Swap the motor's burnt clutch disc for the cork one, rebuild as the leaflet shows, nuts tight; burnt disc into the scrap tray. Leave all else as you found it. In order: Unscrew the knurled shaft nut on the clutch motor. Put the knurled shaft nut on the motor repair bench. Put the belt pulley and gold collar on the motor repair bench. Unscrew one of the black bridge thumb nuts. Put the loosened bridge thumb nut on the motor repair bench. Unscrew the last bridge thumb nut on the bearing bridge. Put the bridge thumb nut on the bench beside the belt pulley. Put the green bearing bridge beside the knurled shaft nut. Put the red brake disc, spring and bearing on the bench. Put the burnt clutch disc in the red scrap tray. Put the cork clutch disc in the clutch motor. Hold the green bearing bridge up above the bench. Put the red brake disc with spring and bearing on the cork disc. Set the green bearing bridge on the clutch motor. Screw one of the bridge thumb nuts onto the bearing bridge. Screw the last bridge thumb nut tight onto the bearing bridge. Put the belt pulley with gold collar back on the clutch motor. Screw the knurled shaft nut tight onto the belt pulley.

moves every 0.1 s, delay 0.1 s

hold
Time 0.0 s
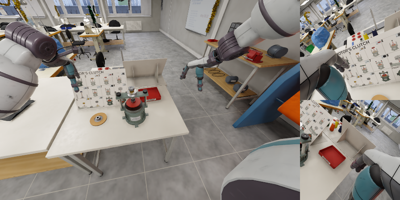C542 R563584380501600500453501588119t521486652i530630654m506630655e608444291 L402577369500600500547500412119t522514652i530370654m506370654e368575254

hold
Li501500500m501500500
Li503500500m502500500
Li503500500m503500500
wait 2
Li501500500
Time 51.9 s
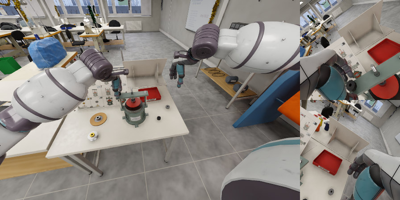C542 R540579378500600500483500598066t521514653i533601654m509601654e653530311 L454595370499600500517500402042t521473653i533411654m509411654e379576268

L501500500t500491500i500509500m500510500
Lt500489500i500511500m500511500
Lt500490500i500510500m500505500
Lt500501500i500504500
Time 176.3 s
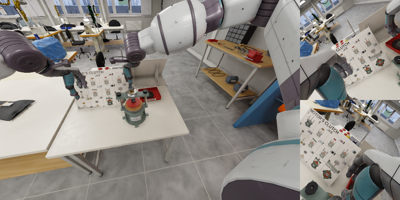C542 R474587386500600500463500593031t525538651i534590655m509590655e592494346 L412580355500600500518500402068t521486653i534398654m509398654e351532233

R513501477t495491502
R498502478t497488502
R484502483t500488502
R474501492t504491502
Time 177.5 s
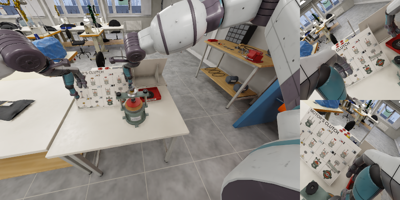C542 R472587386500600500463500593032t528537651i534590655m509590655e589493346 L412579355500600500518500402068t521486653i534398654m509398654e351532232

R514502477t493490502
R498503478t497488502
R484502484t499488502
R474501493t503491501e476496507
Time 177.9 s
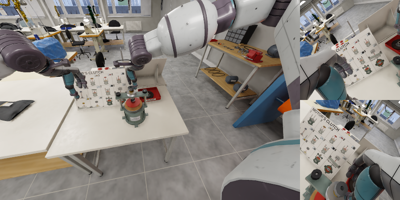C542 R474587378500600500463500593044t514525653i534590655m509590655e593493345 L412579355500600500518500402068t521486653i534398654m509398654e350532233

R471501502t507497501e473500509
R477501513t510505501e478500507
R486500522t508512500
R502501524t503516499
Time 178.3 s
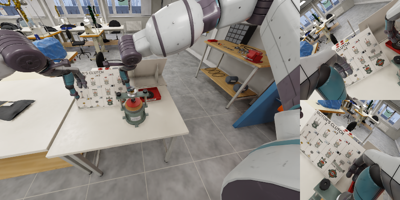C542 R466587381501600500463500593055t524514654i534590655m509590655e586493348 L412579355500600500518500402068t521486653i534398654m509398654e351532233

R516501519t498514499
R526501508t495510499
R530501495t493504499
R524501484t493497500
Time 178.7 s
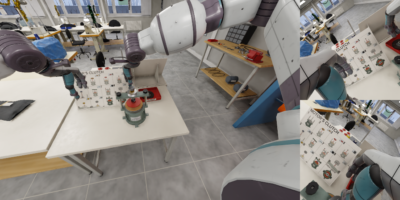C542 R472588386500600500463500593033t527536652i534590655m509590655e589493347 L412580355500600500518500402068t521486653i534398654m509398654e351532233

R514501477t494491501
R497502478t497488502
R484502484t499489502e486498504
R475501493t503491502e476498507
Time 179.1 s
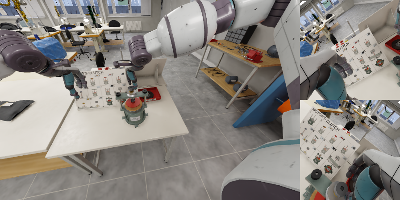C542 R474588378500600500463500593044t513525653i534590655m509590655e593493345 L412579355500600500518500402068t521486653i534398654m509398654e350532233

R472501502t508497501
R476500513t511505501
R484499520t510513500
R491493517t504517499
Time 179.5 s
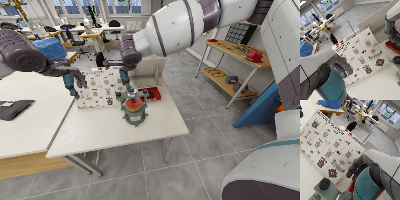C542 R466587382501600500463500593053t525516654i534590655m509590655e585492348 L412579355500600500518500402068t521486653i534398654m509398654e351532233

R498487508t499514498
R513487495t497505499
R527493485t497499500
R526497478t497497500
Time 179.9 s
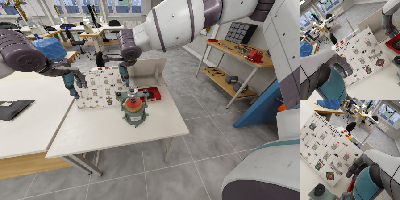C542 R468583382500600500463500593040t524529653i534590655m509590655e586490346 L412579355500600500518500402068t521486653i534398654m509398654e351532233

R517500475e519503495
R506501484t499499500e509502498
R501502494
R499500500
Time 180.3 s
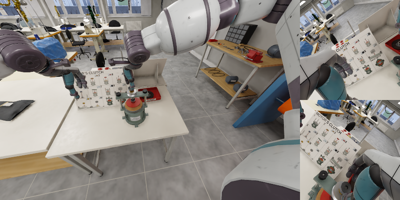C542 R474583374500600500463500593043t522526653i534590655m509590655e595491344 L412579355500600500518500402068t521486653i534398654m509398654e351532233

hold
hold
hold
hold
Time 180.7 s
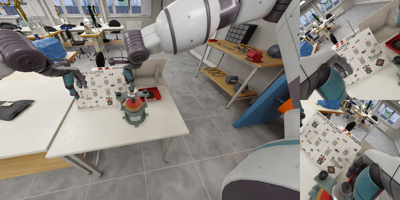C542 R474583374500600500463500593043t522526653i534590655m509590655e595491344 L412579355500600500518500402068t521486653i534398654m509398654e351532233

R500501500
hold
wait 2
R500500499
R500500499500497500500
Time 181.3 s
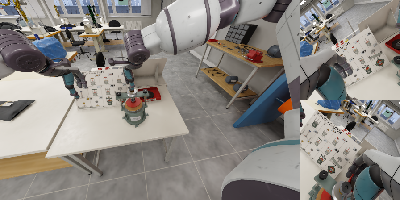C542 R475583374500600500463500593043t522526653i534590655m509590655e595491344 L412579355500600500518500402068t521486653i534398654m509398654e351532233

R500500500500483500500
R500499500500468500500e524505493
R501499501500464501500
R501499501500467501500
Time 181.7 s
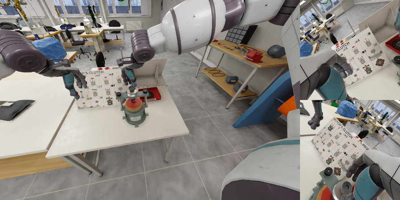C542 R474583374501600500432501573043t521526653i534590655m509590655e602493342 L412580355500600500518500402068t521486653i534398654m509398654e351532233

R501500501500469501500
R499499501500470501500
R499500501500471501500e511523504
R500500501499471501500e511535508
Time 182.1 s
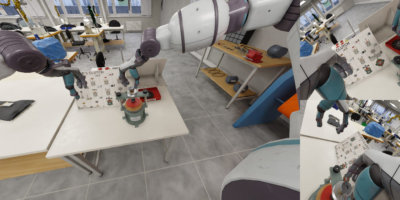C542 R474583374501600501407500536043t521526653i534590655m509590655e607499342 L412580355500600500518500402068t521486653i534398654m509398654e351532233

R502501501499471501500e505537510
R501500502499469501500
R500500501500467500500
R499500500500469500500
